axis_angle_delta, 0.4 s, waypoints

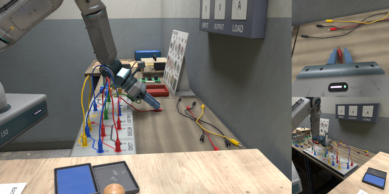R 586 271 27, 76 6 -64, 8 -100 1, 23. Base. Camera 695 -800 354, -13 96 -26, 99 14 -1

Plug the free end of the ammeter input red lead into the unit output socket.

position: -0.1 0.1 -1.0
base: 0.0 0.0 0.0
